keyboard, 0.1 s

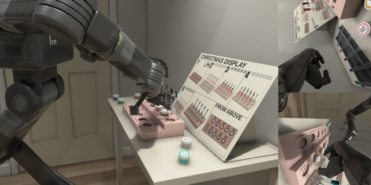R 83 272 816, 62 65 45, -59 0 81, 28, tips 14 17 125, 15 76 126, 7 43 74, -10 41 64, -22 40 59. L 133 238 1199, 71 54 46, -55 1 84, 12, tips 18 -28 107, 18 -66 107, 7 -43 74, -10 -40 66, -22 -39 59. Base. Camera 367, 0 26 96, 100 0 0

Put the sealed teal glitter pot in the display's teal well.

R> d2 r2 s18
